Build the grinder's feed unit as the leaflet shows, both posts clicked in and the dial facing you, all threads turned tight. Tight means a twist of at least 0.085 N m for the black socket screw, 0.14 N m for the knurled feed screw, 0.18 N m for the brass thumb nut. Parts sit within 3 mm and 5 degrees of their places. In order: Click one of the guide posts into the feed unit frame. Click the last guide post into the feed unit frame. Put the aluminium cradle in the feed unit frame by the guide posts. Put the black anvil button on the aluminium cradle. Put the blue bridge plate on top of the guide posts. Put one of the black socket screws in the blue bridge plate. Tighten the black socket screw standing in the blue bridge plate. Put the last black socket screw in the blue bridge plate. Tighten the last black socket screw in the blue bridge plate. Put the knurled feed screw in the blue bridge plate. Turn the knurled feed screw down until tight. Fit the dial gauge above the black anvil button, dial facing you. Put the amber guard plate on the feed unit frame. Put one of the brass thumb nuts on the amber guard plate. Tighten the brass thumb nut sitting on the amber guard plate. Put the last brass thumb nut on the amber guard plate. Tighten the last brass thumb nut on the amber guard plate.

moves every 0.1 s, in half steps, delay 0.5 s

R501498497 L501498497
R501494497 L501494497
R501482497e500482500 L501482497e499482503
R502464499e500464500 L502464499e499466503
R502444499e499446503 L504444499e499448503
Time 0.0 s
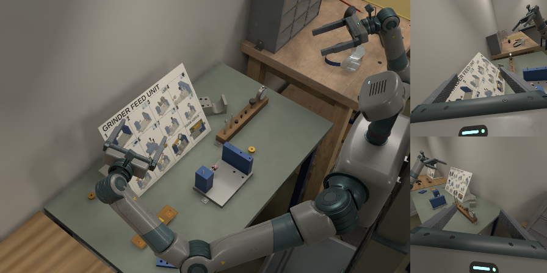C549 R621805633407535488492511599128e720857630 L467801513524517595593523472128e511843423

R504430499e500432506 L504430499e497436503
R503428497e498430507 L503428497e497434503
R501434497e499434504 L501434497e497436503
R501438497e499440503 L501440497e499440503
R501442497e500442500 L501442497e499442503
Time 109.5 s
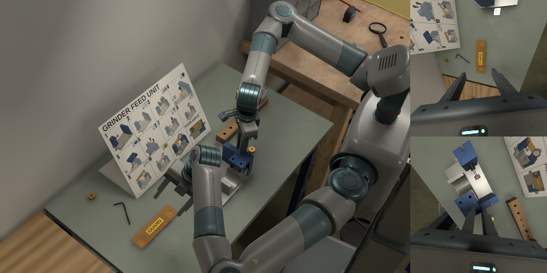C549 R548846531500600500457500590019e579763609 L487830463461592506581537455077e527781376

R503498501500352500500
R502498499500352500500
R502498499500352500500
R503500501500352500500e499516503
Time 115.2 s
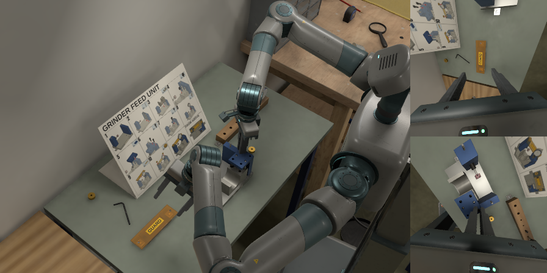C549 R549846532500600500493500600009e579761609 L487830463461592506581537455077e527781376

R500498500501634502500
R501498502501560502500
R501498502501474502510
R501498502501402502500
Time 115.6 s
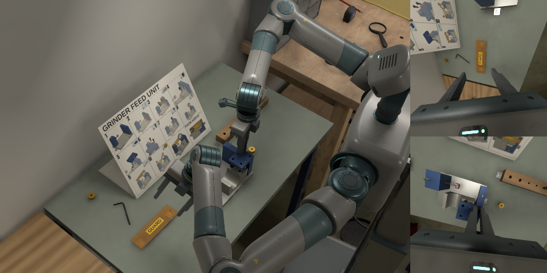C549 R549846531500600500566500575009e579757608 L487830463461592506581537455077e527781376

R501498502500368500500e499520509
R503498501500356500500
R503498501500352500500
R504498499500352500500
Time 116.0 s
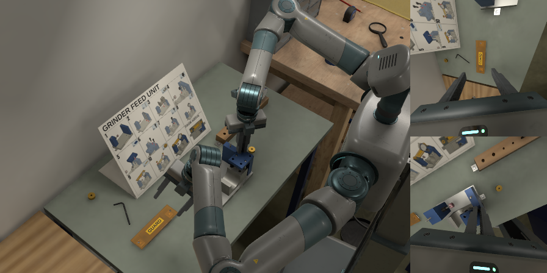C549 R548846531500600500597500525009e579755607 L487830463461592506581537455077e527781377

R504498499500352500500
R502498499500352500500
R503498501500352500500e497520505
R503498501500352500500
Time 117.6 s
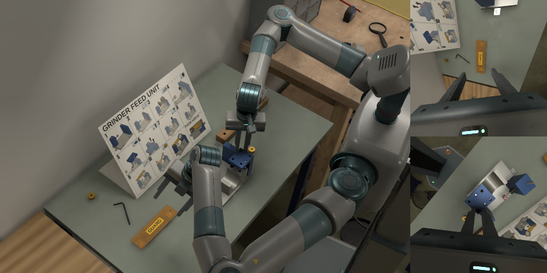C549 R548846531500600500402500482019e578768610 L487830463461592506581537455077e527781376

R503500501501356502500
R504500501501380502500
R504500501500410500500
R503498501500434500500
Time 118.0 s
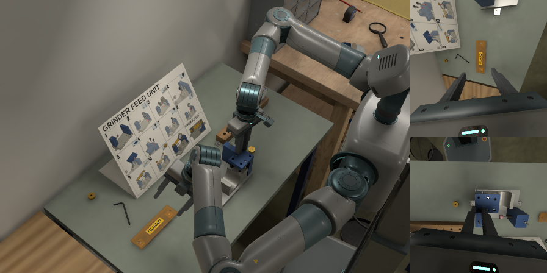C549 R548846532500600500444500417019e578770611 L487830463461592506581537455077e527781376

R503498501500446500500
R503498501500450500500
R503498501500446500500e499496498
R503498501500422500500
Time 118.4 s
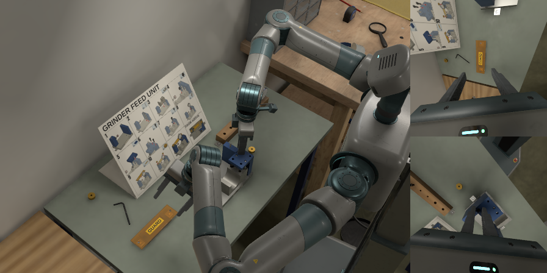C549 R548846532500600500507500400019e578772611 L487830463461592506581537455077e527780376

R502498499501400502500
R504498499501414502500
R504498499501446502500
hold
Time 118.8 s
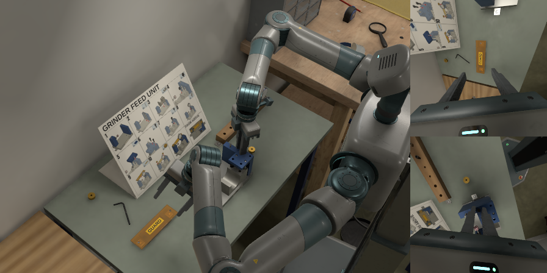C549 R548846532500600499540500408019e578773611 L487830463461592506581537455077e527780376

R503498501500492500500
hold
hold
hold
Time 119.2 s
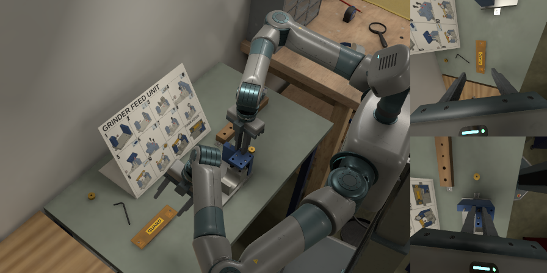C549 R548846531500600499579500438019e578773611 L487830463461592506581537455077e527781376

R503498501500544500481
R504498501500590500500
R503498501500628500500
R503498501500642500500
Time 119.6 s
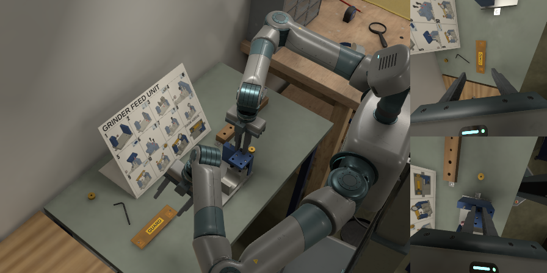C549 R548846531500600500582500443019e578773611 L487830463461592506581537455077e527781376

R503498501500646500500e498488494
R503498501500648500500
R503498501500648500500
R503498501500648500500e498488494
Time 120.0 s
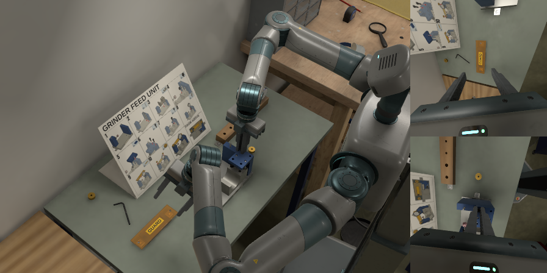C549 R548846531500600500565500424009e578773611 L487830463461592506581537455077e527781376

R504498499500648500500
R504498499500644500500
R502498499498620501500e501488497
R502498499498590501500
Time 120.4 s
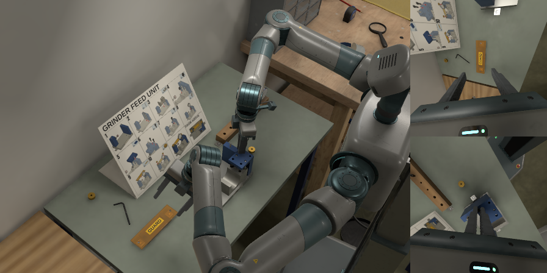C549 R548846532500600500503500400009e578771611 L487830463461592506581537455077e527780376

R502498499498566501500
R501498497498554501500
R501498497498550501500
R501498497498554501500
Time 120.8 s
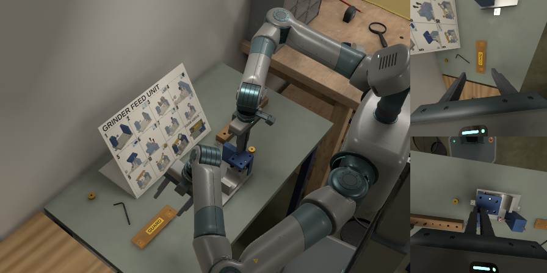C549 R548846532500600500424500435009e578769610 L487830463461592506581537455077e527780376

R501498497498578501500
R501498497499602503500
R501498497499602503500
R503498501500500500500
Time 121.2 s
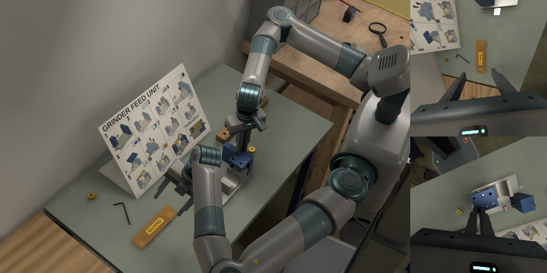C549 R548846532500600500405500468009e578768610 L487830463461592506581537455077e527781376

R503498501
hold
hold
hold
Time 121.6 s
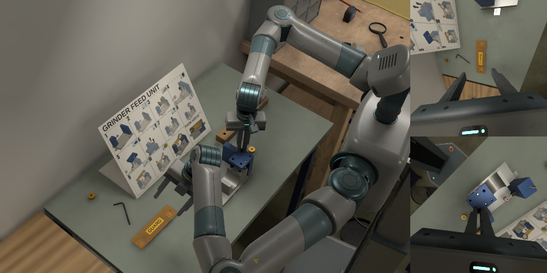C549 R548846532500600500401500510009e578767610 L487830463461592506581537455077e527781376

R503498501500500500500
R503498501500514500500
R503498501498530501500
R503498501498544501500
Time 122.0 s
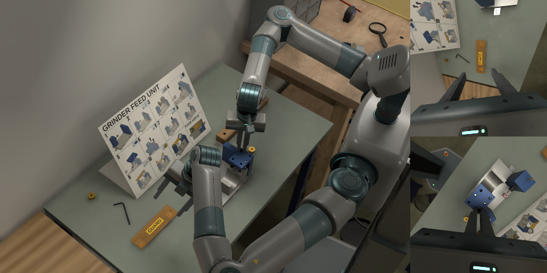C549 R548846532500600500400500504009e578767610 L487830463461592506581537455077e527781376

R503498501500550500500e500494500
R503498501501552502500
R502498499501552502500
R502498499501552502500
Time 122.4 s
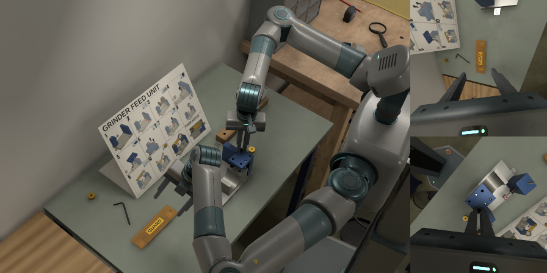C549 R548846532500600500400500505009e578768610 L487830463461592506581537455077e527781376

R502498499500552500500
R502498499500552500500
R503498501500548500500e502490499
R503498501500536500500
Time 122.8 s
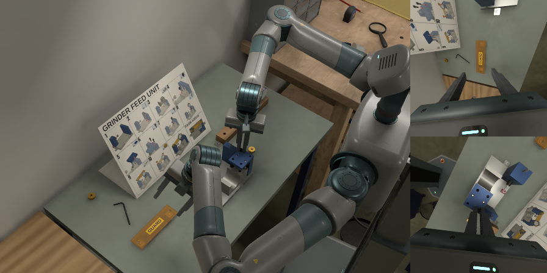C549 R548846532500600500404500528008e578767610 L487830463461592506581537455077e527780377

hold
hold
hold
hold
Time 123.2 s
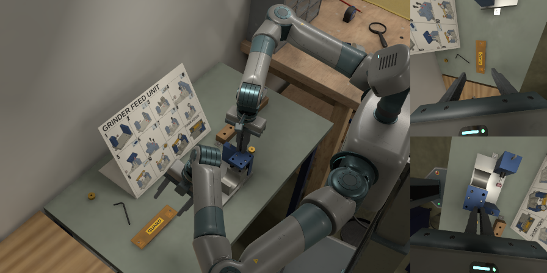C549 R548846532500600500417500556008e578766610 L487830463461592506581537455077e527780376

R503498501501516502500
R503498501501532502500
R503498501500546500500
R503498501500550500500
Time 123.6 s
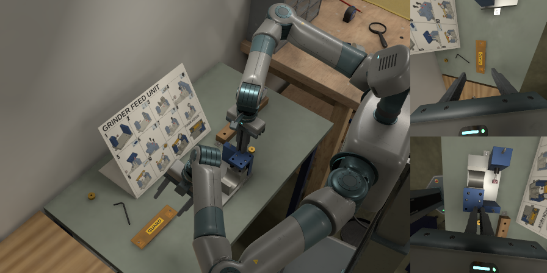C549 R548846532500600500424500566008e579765610 L487830463461592506581537455077e527781377

R503498501500552500500
R501498502500552500500
R501498502501552502500
R501498502501550502500
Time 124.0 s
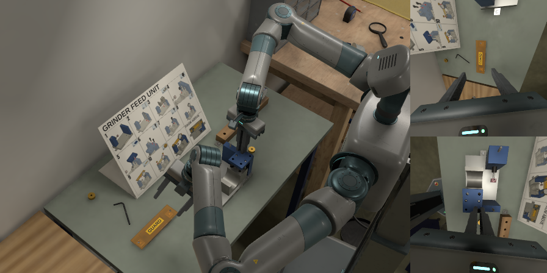C549 R548846532500600500433500574008e579764610 L487830463461592506581537455077e527781377

R501498502501538502500
hold
hold
hold
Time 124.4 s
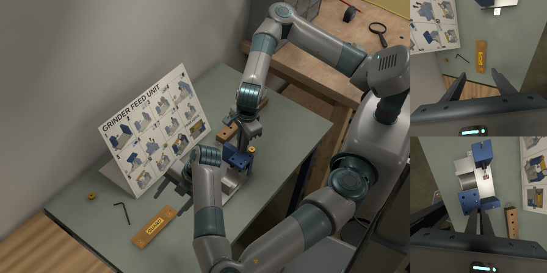C549 R548846532501600500456500590009e579764610 L487830463461592506581537455077e527781377

hold
hold
R503498501500500500510
hold
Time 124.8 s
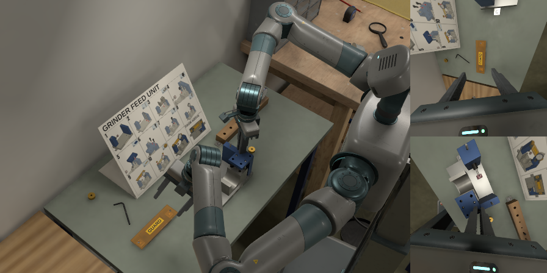C549 R548846532500600500471500596009e579763610 L487830463461592506581537455077e527781377

hold
hold
R504488505501500502500
R503470509501498504500
R503460528502494512500
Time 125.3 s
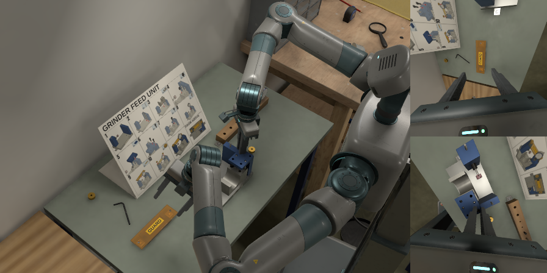C549 R548846532500600500471500596019e579763610 L487830463461592506581537455077e527781377

R505464553503486522500
R507482576504480530503
R506500593508474535500e570492584
R506512606508472537500e581504589
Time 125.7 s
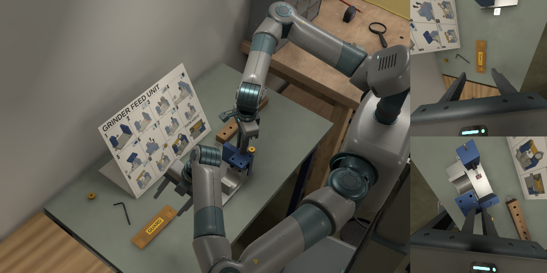C549 R548845532500600500471500596019e579762610 L487830463461592506581537455077e527781377

R507518614512470536500
R512522623512468530503
R516524630513466519500
R522528634511464503500e614522588
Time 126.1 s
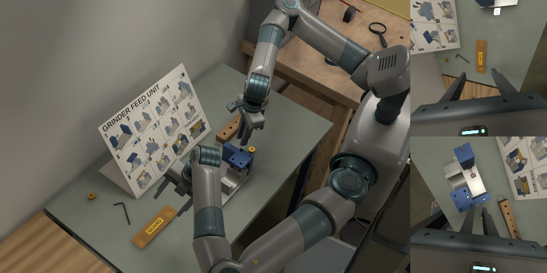C549 R548841540489599501464495593022e584759616 L487830463461592506581537455077e527781377

R526530633508464487500e606514572
R527528626506466475500
R530526614503470465500
R529526604502472461503
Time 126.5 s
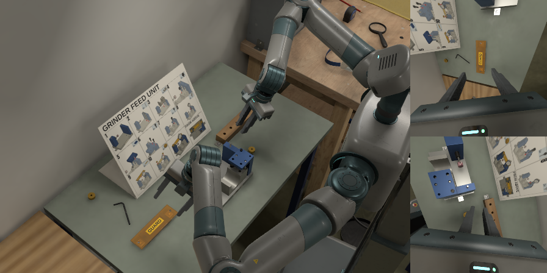C549 R549844560469595503450481584025e602762634 L487830463461592506581537455077e528781376

R528528596500474462500
R525534580499478466500
R520540559498482475500
R515540537499488484500
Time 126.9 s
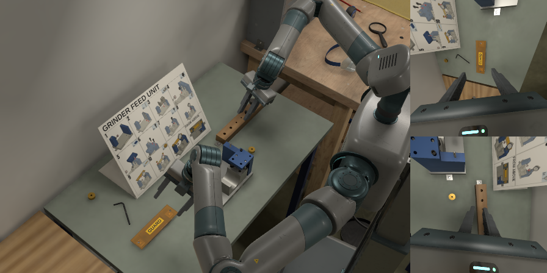C549 R553848578475597502435482574025e615763643 L487830463461592506581537455077e528781376

R509534520
R505522509501498497500
hold
hold
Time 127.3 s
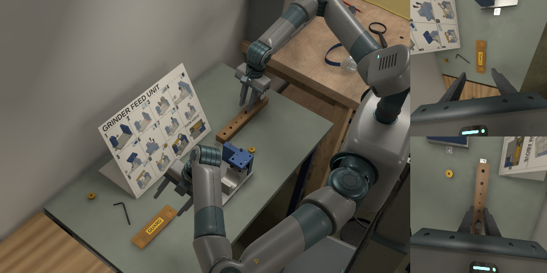C549 R557854594496600500423497563028e622766647 L487830463461592506581537455077e528781376

hold
R502500499
Re497494499
hold
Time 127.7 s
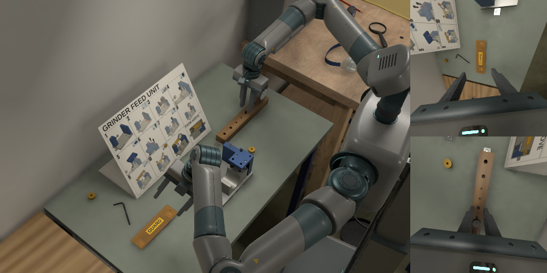C549 R557859596500600499421500561028e622769648 L487830463461592506581537455077e528781376

hold
hold
hold
R504516499500500500496
R504532499500500500492
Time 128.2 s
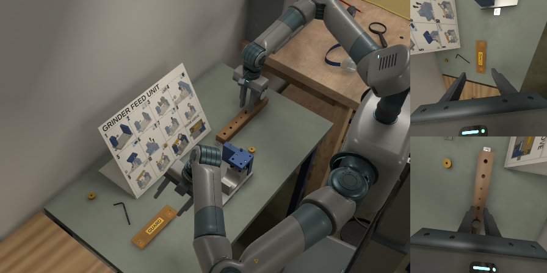C549 R557859596500600500421500561028e622769648 L487830463461592506581537455077e528781376

R504538499
R502532499
R502518499
hold
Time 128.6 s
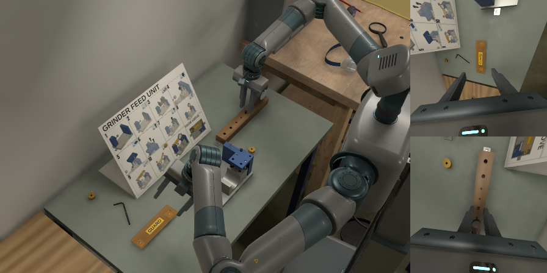C549 R557859596500600500421500562024e622768647 L487830463461592506581537455077e528781376

hold
R504500499500500500480
hold
hold
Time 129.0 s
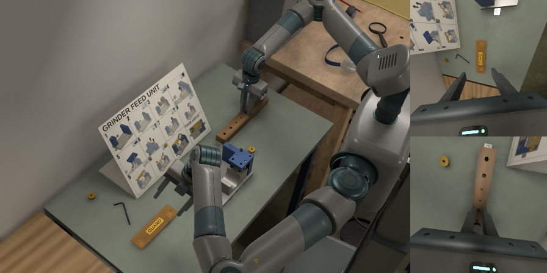C549 R557865596500600500421500561020e620772647 L487830463461592506581537455077e528781376

R503498501
hold
hold
R502476499
